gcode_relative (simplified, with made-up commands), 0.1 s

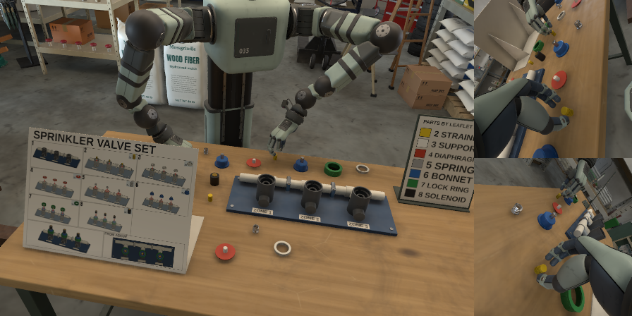R 284 -290 37, -1 0 -100, 37 93 0, 25, tips 13 20 104, 20 58 105, 5 58 105, -8 34 55. L 301 38 40, 0 -1 -100, -36 93 -1, 25, tips 13 -20 104, 20 -58 105, 5 -58 105, -9 -34 56. Base. Camera 1171 -449 707, -76 30 -58, 33 94 4

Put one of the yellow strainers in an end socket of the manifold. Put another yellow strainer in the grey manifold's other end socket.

T1 G91 G1 X0.0 Y-0.2 Z-3.9 A0.0 B0.0 C0.0 S15.8
T2 G91 G1 X-0.2 Y-0.3 Z-4.0 A0.0 B0.0 C0.0 S15.9
